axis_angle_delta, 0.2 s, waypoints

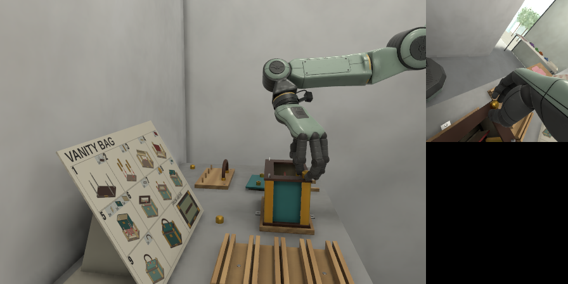R 670 165 156, 0 -1 -100, -51 86 -1, 27, tips 19 33 149, 30 79 150, 9 80 150, -13 48 80. Base. Camera 746 968 373, 19 -97 -18, -98 -19 -1

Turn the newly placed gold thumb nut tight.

position: 0.0 0.0 0.0; rotation: -0.30 0.12 -0.95 0.2; gripper: 2.7; thumb: 0.0 -0.1 0.0; index: 0.0 0.0 0.0; middle: 0.0 0.1 0.0; ring: 0.0 0.0 0.0
base: 0.0 0.0 0.0
